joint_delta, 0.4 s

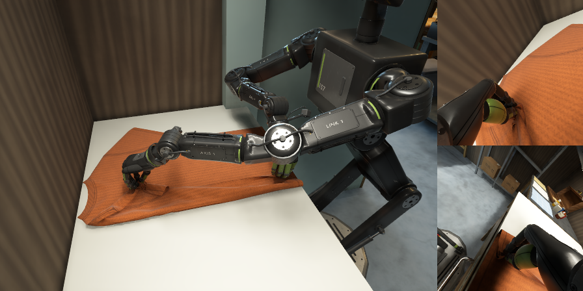R joints 60 22 -88 125 53 -62 14, 256 77 154, 1 0 -100, 2 100 0, 0, tips 12 41 124, 22 49 125, 2 50 127, -13 47 122, -28 49 109. L joints 70 -2 -56 28 53 -40 -3, 728 5 162, 15 -8 -99, -88 45 -17, 0, tips 17 -39 125, 22 -52 126, 3 -46 125, -12 -47 122, -27 -49 110. Torso joints 403. Base. Camera 633 731 800, -18 -79 -59, -97 23 -1

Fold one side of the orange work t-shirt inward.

R498502499499499502498500t508540476i496477488m503485492r500500500l500500500 L499491504484508512481500t504458476i496527487m503510494r500499500l500500500 B500500500
